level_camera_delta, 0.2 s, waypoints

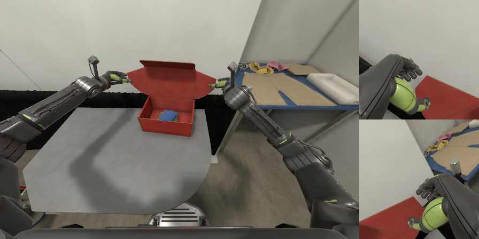R 183 329 543, -51 42 75, 83 0 56, 52, tips 15 13 124, 21 80 126, 4 80 126, -13 81 122, -28 83 109. L -289 336 607, 69 42 58, 64 -1 -77, 52, tips 14 -13 124, 21 -80 125, 4 -80 125, -12 -80 121, -27 -83 109. Base. Head 0 48. Camera 1360, 0 74 67, 100 0 0

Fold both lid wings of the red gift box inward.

R495504505500501500497t501503500i500498500m500498500r500499500l500498500 L507503504500500500498t501496500i500501500m500500500r500501500l500501500 B500500500
